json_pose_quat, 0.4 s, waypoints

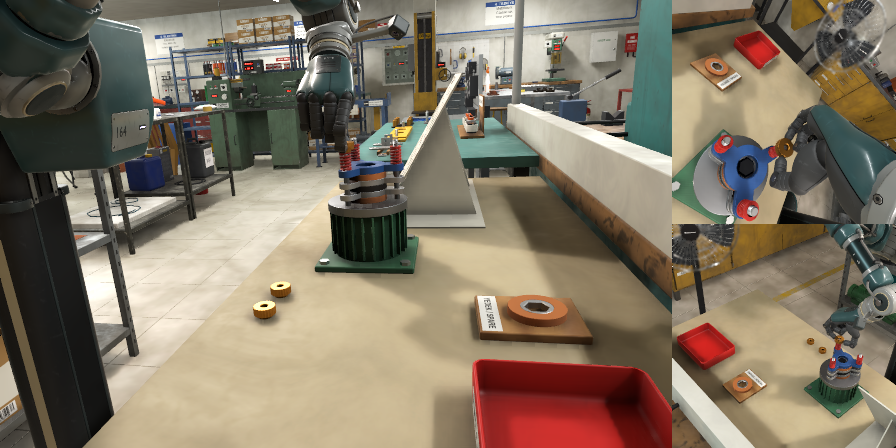R 455 -89 168, -1 0 -100, -3 -100 0, 15, tips 17 25 107, 17 67 108, 6 43 74, -10 40 67, -22 39 60. Base. Camera 484 -772 264, -6 96 -28, 100 5 -7
{"arm": {"position": [0.455, -0.089, 0.168], "rotation": [0.002, 1.000, -0.017, -0.003], "gripper": 0.015, "thumb": [0.017, 0.025, 0.107], "index": [0.017, 0.067, 0.108], "middle": [0.006, 0.043, 0.074], "ring": [-0.010, 0.040, 0.067], "little": [-0.022, 0.039, 0.060]}, "base": [0.000, 0.000, 0.000]}

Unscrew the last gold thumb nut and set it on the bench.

{"arm": {"gripper": 0.000, "thumb": [0.019, 0.049, 0.095], "index": [0.022, 0.044, 0.095], "middle": [0.006, 0.043, 0.071], "ring": [-0.010, 0.040, 0.064], "little": [-0.021, 0.040, 0.058]}}
